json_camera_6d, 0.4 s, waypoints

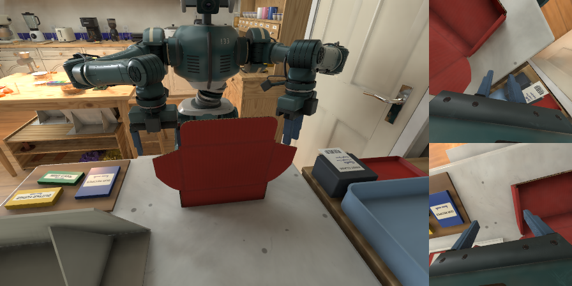R -149 17 555, 0 84 54, 99 -7 11, 97. L 210 -16 554, 3 87 48, 74 -35 58, 31. Base. Camera 448, 1 -84 -54
{"right": {"position": [-0.149, 0.017, 0.555], "rotation": [-0.133, -0.534, 0.835, 0.991, -0.072, 0.112], "gripper": 0.097}, "left": {"position": [0.210, -0.016, 0.554], "rotation": [-0.674, -0.338, 0.658, 0.738, -0.347, 0.578], "gripper": 0.031}, "base": [0.000, 0.000, 0.000]}

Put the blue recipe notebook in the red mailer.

{"right": {"position": [-0.182, 0.011, 0.555], "rotation": [-0.132, -0.534, 0.835, 0.991, -0.071, 0.111], "gripper": 0.100}, "left": {"position": [0.234, -0.031, 0.545], "rotation": [-0.796, -0.334, 0.505, 0.606, -0.440, 0.663], "gripper": 0.031}, "base": [0.000, 0.000, 0.000]}
